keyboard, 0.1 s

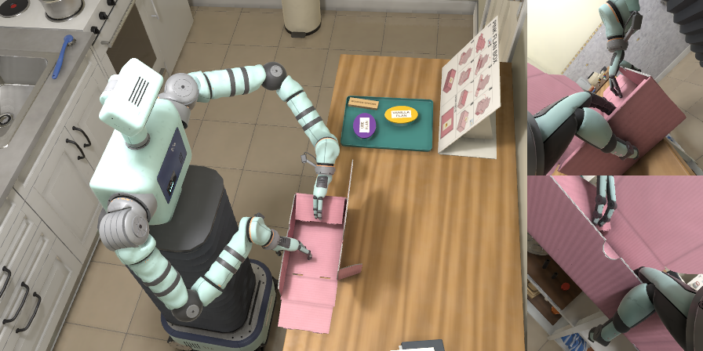R -114 1583 808, 6 100 -1, 99 -6 -14, 81, tips 13 -6 103, 18 89 104, 4 90 105. L -22 1546 954, -6 96 -28, 17 28 94, 67, tips 13 -1 106, 17 -78 106, 3 -83 106. Base. Camera 2454, -11 81 58, 99 13 0

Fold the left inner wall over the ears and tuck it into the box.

R> x12 L> f3 w1 i2 l1 x4
